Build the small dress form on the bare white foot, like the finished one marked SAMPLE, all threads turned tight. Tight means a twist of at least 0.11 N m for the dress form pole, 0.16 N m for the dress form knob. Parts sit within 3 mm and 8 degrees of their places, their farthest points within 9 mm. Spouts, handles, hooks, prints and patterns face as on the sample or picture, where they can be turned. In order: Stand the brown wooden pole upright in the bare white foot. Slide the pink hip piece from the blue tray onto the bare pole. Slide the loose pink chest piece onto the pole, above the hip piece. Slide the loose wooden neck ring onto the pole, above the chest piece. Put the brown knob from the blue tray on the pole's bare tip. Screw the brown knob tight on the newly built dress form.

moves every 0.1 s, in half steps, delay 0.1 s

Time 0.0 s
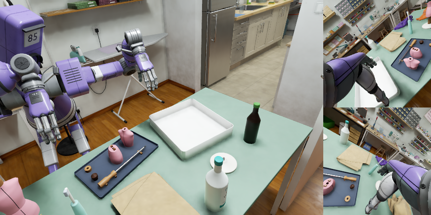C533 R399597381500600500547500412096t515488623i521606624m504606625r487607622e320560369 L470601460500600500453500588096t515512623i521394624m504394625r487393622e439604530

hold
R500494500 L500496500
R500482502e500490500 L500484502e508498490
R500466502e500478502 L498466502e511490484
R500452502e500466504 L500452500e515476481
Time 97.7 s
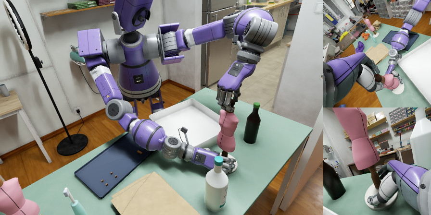C533 R548655388577553535553476419065t517507624i521587625m504587625r488587621e441617432 L547588387516598509585482549030t516476625i521431625m504431625r488430622e572545463

L504502494500382500500
L504502496500380500500e511508520
Rt483497499 L504502496500382502500
L506502496498380502500e496502490
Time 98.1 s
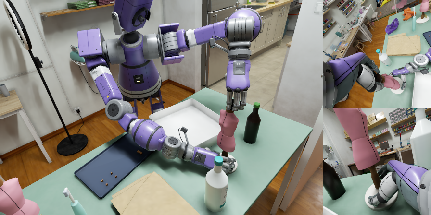C533 R548655388578553534553475419065t517507624i521587625m504587625r488587622e441617432 L547588387504598518521482596030t516476625i521431625m504431625r488430622e576547470

Rt483498498 L504502496498382500500
Rr500500499 L506502498500382500500
L506500498502380500500
L506502498502382500500e460470448
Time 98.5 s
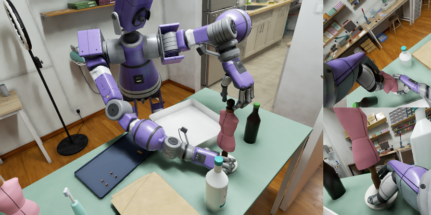C533 R548655388578553535553475419065t517507624i521587625m504587625r488587622e441617432 L548588386489598514442483580030t516476625i521431625m504431625r488430622e574546466

L504504500502382500500e454468446
L504502500500382498500e450470446
R498516502 L504502502500380498500
L502502502500382500500e452490446
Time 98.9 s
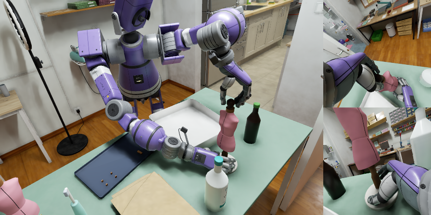C533 R548655388577553535553475419065t517507624i521587625m504587625r488587621e441617432 L548588386482598502402482510030t516476625i521431625m504431625r488430622e565540455

L502502502502382500500e450486454
Rt482497498r500500501 L502500500500390500500
L500500500500412500500e469496473
L500502500500442500500
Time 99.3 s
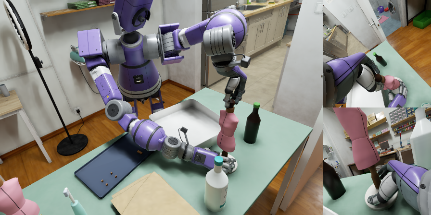C533 R548655388578553535553475419065t517507624i521587625m504587625r488588621e441618432 L548587386487598489425483436030t516476625i521431625m504431625r488430622e556538446

L502502500500472500500
L504504498500490500500
hold
hold
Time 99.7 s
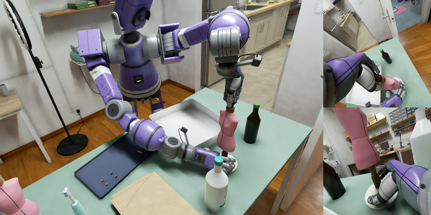C533 R548655388578553535553475419065t517507624i521587625m504587625r488588622e441617432 L548588386490598485446482418030t516476625i521431625m504431625r488430622e554538444

Rr500500499 Lt499495500i500504500m500503500r500504500
Lt499493500i500509500m500509500r500506500
Li500505500m500507500r500506500
Lt500499500i500506500m500505500r500506500
Lt500495498i500502499m500500499r500507500
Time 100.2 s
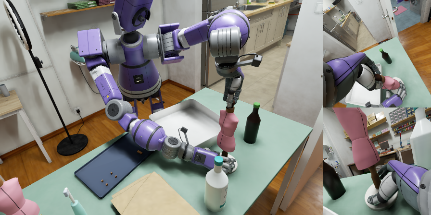C533 R548655388578553535553476419065t517507624i521587625m504587625r488588621e441617432 L548588386490598485446482418020t515472625i521436626m504437626r488435622e554538444

Rt482497498 Lt501491497i500505498m500501499
L500502498500504500500t501489497e496490502
L502500498500520500500t501491498m500502499e500488506
L502500498500540500500
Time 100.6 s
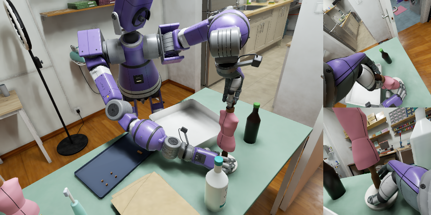C533 R548655388578553535553476419065t517507624i521587625m504587625r488588621e441617432 L548588386490598485445482418019t515471624i521437625m504437625r488441622e553538444

L504500496500572500500t500492498
L504500496500596500500
L502500496500610500500e538494543
L502500494500614500500
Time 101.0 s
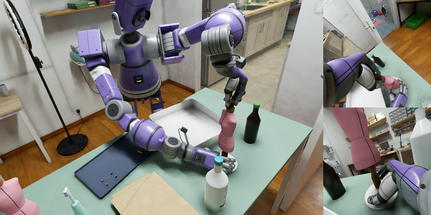C533 R548655388577553535553476419065t517507624i521587625m504587625r488588621e441617432 L548588386485598491414482452018t516470624i521437625m504437625r488442622e557537449

L502502494500620500500
L500502496500618500500
Rt482496498 L500502496500620500500
L498502496500618500500e548550546
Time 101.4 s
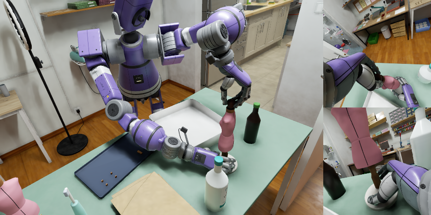C533 R548655388578553535553476419065t517507624i521587625m504587625r488588621e441617432 L548588386484598505406483530018t516470624i521437625m504437625r488442622e566539459

L498500496500620502500
L500502496500618502500
L500500498500618500500
L498500498500620500500e513522519
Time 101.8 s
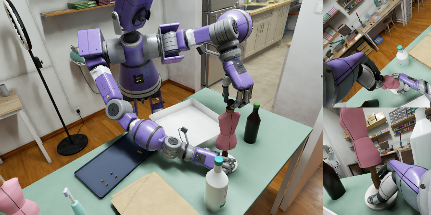C533 R548655388578553535553476419065t517507625i521587625m504587625r488588621e441617432 L547588386491598515450482585018t515470624i521437625m504437625r488442622e575548467

L498502498500618502500t499493498m500503499
Rt482495497 L500500498500618502500
L500500500500618502500
L498502500502618500500e480504455
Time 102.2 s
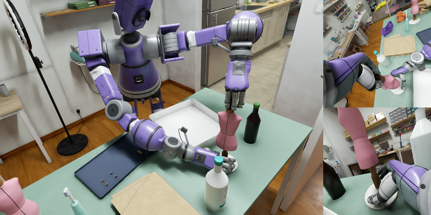C533 R548655388578553535553476419065t517507625i521587625m504587625r488588621e441618432 L547588387508598516540482590018t515470624i521437625m504437625r488442622e576552469

L498502500502620500500
L500502500502618502500
L500502502502620502500e456494436
L500500502502620500500
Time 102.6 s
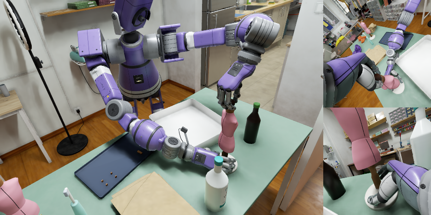C533 R549655388578553535553475419065t517507624i521587625m504587625r488588621e441617432 L548588387517598507589482541018t515470624i521437625m504437625r488442622e572553459

L500500500502620500500
Rt482496498 L500502500502618500500e442488436
L500502500502610500500e446466456
L500500500502600498500e447444470
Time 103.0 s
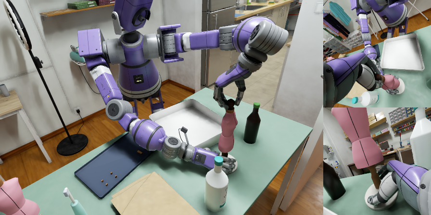C533 R549655388578553535553476419065t517507624i521587625m504587625r488588621e441617432 L548588387516598492590483461018t515470624i521437625m504437625r488442622e562552446

L502500500502582498500e457446482
L502500500502562498500t498493499e466456489
L502500500502536500500t499497500i500502500m500501500
Lt500501500i500499500m500499500
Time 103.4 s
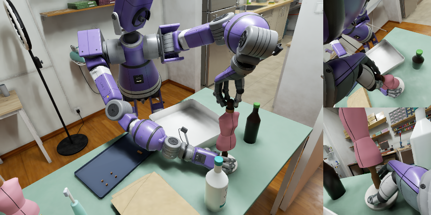C533 R549655388578553535553475419065t517507625i521587625m504587625r488588621e441617432 L548588387508598484545482413018t515470624i521438625m504437625r488442622e553542442

Li500499500r500499500
Lt500501500i500498500m500498500r500498500
Lt500502500i500497500m500497500r500497500
Rt482495497 Lt500503500i500496500m500496500r500495500
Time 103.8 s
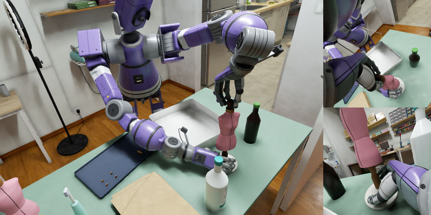C533 R549655388578553535553476419065t517507625i521587625m504587625r488588621e441617432 L548588387507598484539482410021t516472625i521436625m504436625r488441622e553541442

Lt500503499
Lm500497500r500497500
Lt500501500i500499500r500493500
Rr500500501 Li500499500
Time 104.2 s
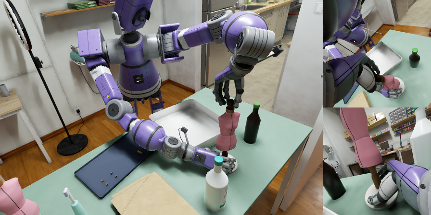C533 R549655388578553535553476419065t517507624i521587625m504587625r488588621e441617432 L548588387507598484539483410028t515475624i521432625m504432625r488436622e553541442

Rt482496498 L500502498500488500500
L500502498500468500500i500499500
L500502498500438500500e516498513
L500502498500408500500
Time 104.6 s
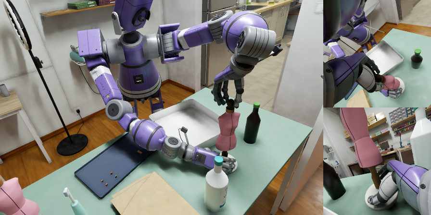C533 R549655388578553535553475419065t517507624i521587625m504587625r488588622e441617432 L548588387508598484548482414030t515476624i521431625m504431625r488430622e553542442

L498500496500390500500
L500500496500384502500
L500502496500384502500e560518558
Rt482496497 L500502496500382502500
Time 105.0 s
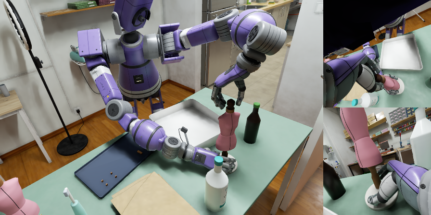C533 R549655388578553535553475419065t517507624i521587625m504587625r488588622e441617432 L548588387517598494593482467030t515476624i521431625m504431625r488430622e561542449

L502500494500382500500e551514568
L502498494500380500500e546514566
L502500494498380500500e540520560
Rt482497498 L502502494498380502500
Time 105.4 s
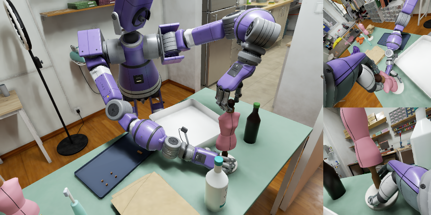C533 R549655388578553535553475419065t516507624i521587625m504587625r488588622e441617432 L548588387517598507591482537030t515476624i521431625m504431625r488430622e571545462

L502502494498380502500e523516539
Rt482498498 L504500496500380502500
L504502496500382500500e504508504
L504502496500382500500
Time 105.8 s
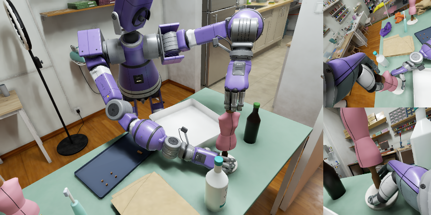C533 R549655388578553535553475419065t517507624i521587625m504587625r488588622e441617432 L547588387504598517523482596030t515476624i521431625m504431625r488430622e576547470

L504502496500380500500
Rr499499499 L506500496500378500500
L506502498500380500500e468468457
L506502498500382500500
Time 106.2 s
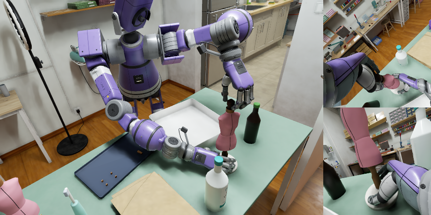C533 R549655388577553535553475419064t517508624i521587625m504587625r488588622e441617432 L547588386492598515454482587030t515476624i521431625m504431625r488430622e574545466

L504500500500378500500
L504504500502380500500e450472444
Rr500499501 L504504502502382500500
L504500502502380500500e450484450
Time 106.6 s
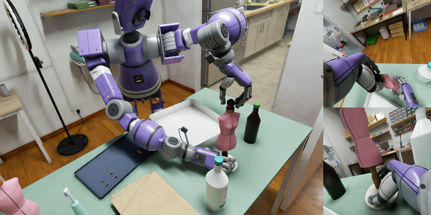C533 R549655388578553535553475419064t516508624i521587625m504587625r487588621e441617432 L548588386482598502403482513030t515476624i521431625m504431625r488430622e565540456

L502502502502380500500
L500502500500384498500e454492458
L500502500500406498500
L500500500500432500500e477496481
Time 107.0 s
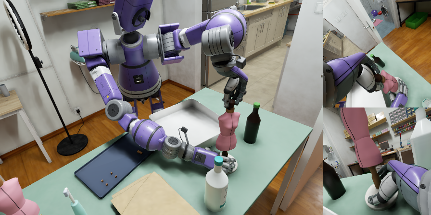C533 R549655388578553534553475419065t516507624i521587625m504587625r488587622e441618432 L548588386486598489425482436030t515476624i521431625m504431625r488430622e556538446

L502502500500460500500
Rt481498498
hold
hold
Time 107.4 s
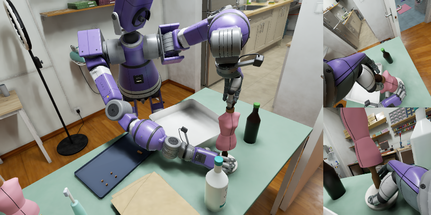C533 R549655388578553534553475419065t516507624i521587625m504587625r488587622e441618432 L548588387492598485450483415030t515476624i521431625m504431625r488430622e553538444

Lt500496500i500503500m500503500r500505500
Rr500499499 Lt500490500i500509500m500509500r500506500
Lt500497499i500501500m501500500
Lt500494498i499502499m500500499r500504499
Lt500494498
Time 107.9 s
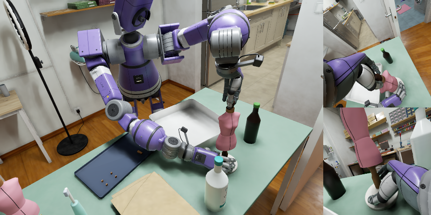C533 R549655388578553535553475419064t516508624i521587625m504587625r488587621e441618432 L548588386491598485450483415021t515472625i521436625m504436625r488435622e553538444

Lt500493499i500503500m500502500r500503500
Rt481497498 L502502498500504500500i500502500
Rr500500501 L502502498500518500500
L504502498502540500500t500493499i500503499m500502500r500501500
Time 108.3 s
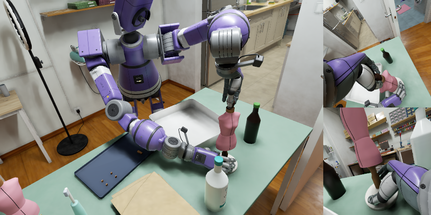C533 R549655388578553535553475419064t516508624i521587625m504587625r488587621e441618432 L548588386491598485449483416020t515470624i521435625m504435625r488438622e553538444

Rt481496497 L504502498502570500500i500504499r500501500
L504502496500594502500e527486533
L504502496500608502500
L504502496500614500500t500494498
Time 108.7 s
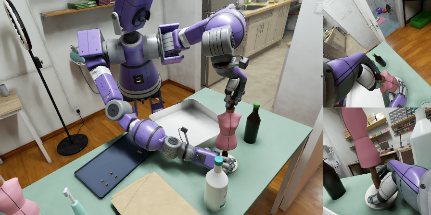C533 R549655388578553535553475419064t517508625i521587625m504587625r488587622e441618432 L548588386485598490418483446019t516470624i521435625m504436625r488440622e556536448

Rt481495497 L502502494500616500500e546506552
L500502494500616500500
Rr499500499 L500502496500618500500e554536552
L500502496498616500500e554554548
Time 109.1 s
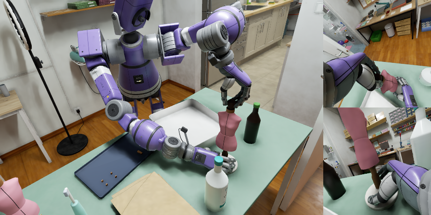C533 R549655388578553535553475419064t517508624i521587625m504587625r488587622e441618432 L548588386483598503402482512018t516470624i521436625m504436625r488440622e565537457

L500502496498616502500
L500502496500618502500
L500500496500614500500
L500500498500616502500
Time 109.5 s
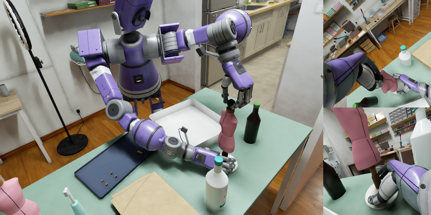C533 R549655388578553534553475419064t516508624i521587625m504587625r487588621e441617432 L547588386492598516451482586018t516469624i521436625m504436625r488440622e574547467

Rr500500501 L498500498500618502500e511522514
L498502498498616502500
L498500498498618502500
Rr500499500 L500500498500618502500t498494498e485508463
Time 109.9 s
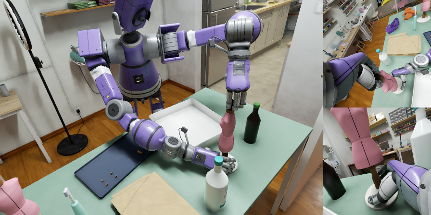C533 R549655388578553534553475419064t516508624i521587625m504587625r487588621e441617432 L547588387504598518519482596018t516469624i521436625m504436625r488440622e576551469

L500500498500618502500
L498500500500616502500t498494499
L498502500502618502500e460496436
Rr501499500 L500500500502618500500
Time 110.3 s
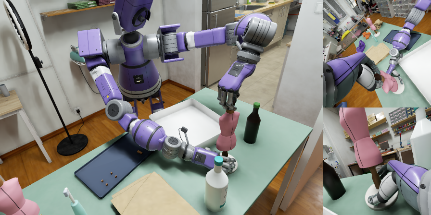C533 R549655388578553534553475419064t516508624i521587625m504587625r487588622e441618432 L548588387516598507588482543018t516469624i521437625m504436625r488440622e573553461

L500500500502616500500e448492436
L500502500502614502500
L500500498502608500500e446486446
Rr499500500 L500502498502604500500e447466460
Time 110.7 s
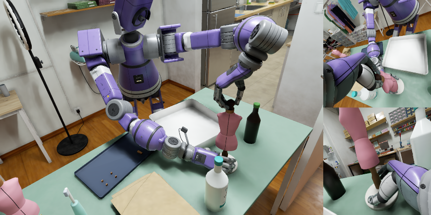C533 R549655388578553534553475419065t516507624i521587625m504587625r488587622e441617432 L548588387516598493592482465018t516469624i521437625m504436625r488440622e564552448

L500500500502602500500i500501500e447442472
Rt481496497 L502500500502602500500e449436482
L502500500500582500500e464450491
L502500500500560500500t499495498
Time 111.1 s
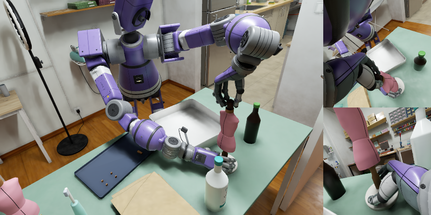C533 R549655388578553534553475419065t516507624i521587625m504587625r488587622e441617432 L548588387509598485553483417018t516470624i521437625m504436625r488440622e553543442

L500500500502532500500t499498500i500501500
Rr499500500 L500500498502514498500t500501500i500499500m500499500
Rt482497498 Lt500501500r500499500
Lt500501500i500497500m500498500r500497500
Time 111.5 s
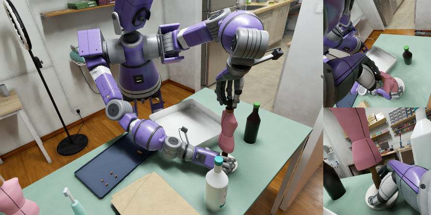C533 R549655388578553534553475419065t516507624i521587625m504587625r487587622e441617432 L548588387503598483519483403020t516471625i521437625m504436625r488440622e551540441

Rt482498498 Lt499501500i500497500m500497500r500496500
Lt499503500i500496500m500496500r500495500
Lt499503499i500498500
Lm500498500
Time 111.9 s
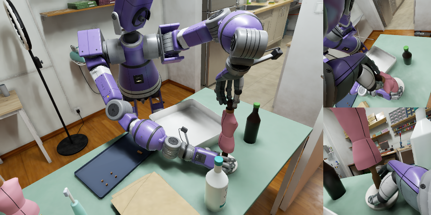C533 R549655388578553534553475419064t516508624i521587625m504587625r487588621e441617432 L548588387504598483519483403025t516473625i521433625m504433625r488436622e551540441

Li500499500r500495500
Rt482497497r500500501 L502502498500498500500t500501500
L500502498500486500500
Rt482496498 L500502498500470502500e502498502
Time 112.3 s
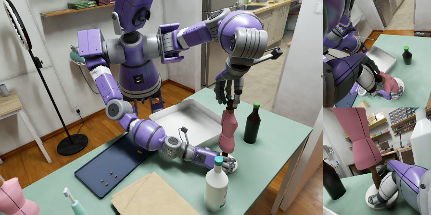C533 R549655388578553535553475419064t516508624i521587625m504587625r487588622e441617432 L548588387504598483519483403029t515476624i521431625m504431625r488431622e551540441

Rt482497498r500499500 L500502498500442502500
L500502496500414500500
Rr500499499 L500504498500394500500
L498502498500386500500
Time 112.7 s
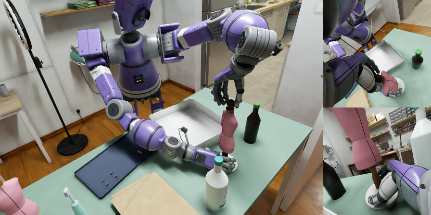C533 R549655388578553534553475419064t516508624i521587625m504587625r488588622e441617432 L548588387510598485554482418030t515476624i521431625m504431625r488430622e553540442

L498500496500386500500e556516550
L498500496500384502500
L500502494500382502500e561524568
L500500494500382502500
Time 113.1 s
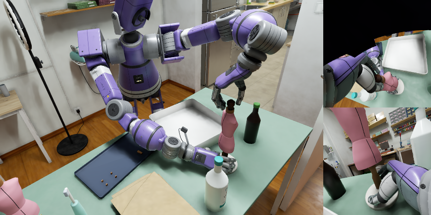C533 R549655388578553535553475419064t516508624i521587625m504587625r488587621e441617432 L548588387518598497597482482030t515476624i521431625m504431625r488430622e563543452

Rt482496498 L502502494500384500500
L502500494498380500500e540510564
L502502496498382500500e534522551
L504500496498382502500e526522541
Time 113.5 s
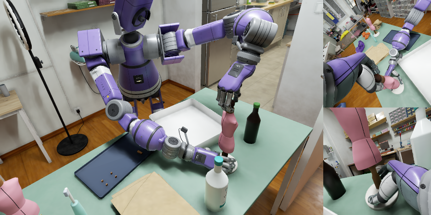C533 R549655388578553535553475419064t516508624i521587625m504587625r488587621e441618432 L547588387515598511578482559030t515476624i521431625m504431625r488430622e573545465

L504502494500382502500
L504502494500380502500e506508508
Rt482495497 L504502496500382500500
L506502496500380500500
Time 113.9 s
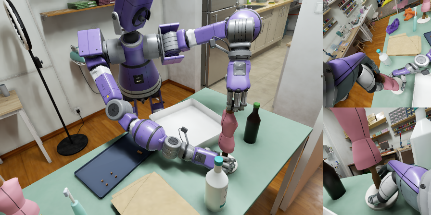C533 R549655388578553535553475419064t516508624i521587625m504587625r488587621e441617432 L547588386502598518510482598030t515476624i521431625m504431625r488430622e576548470

L504498496500384500500
L504500498500382500500
Rr500500501 L504502500500380500500
Rt482496498 L506504500500384500500
